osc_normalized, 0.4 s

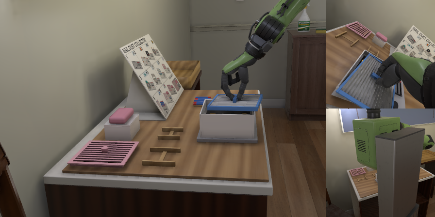R 270 -380 910, -3 1 -100, 87 -50 -3, 5, tips 15 37 124, 24 57 125, 7 56 126, -10 42 57. Base. Camera 719 695 1238, -19 -94 -30, -98 21 -6

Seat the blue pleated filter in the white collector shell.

[0.067, 0.018, 0.034, 0.000, -0.022, 0.087, 1.00, 0.000, 0.000, 0.000, 0.000, 0.000, 0.000, 0.000, 0.000, 0.000, 0.000, 0.008, -0.007, 0.000, 0.000, 0.000]
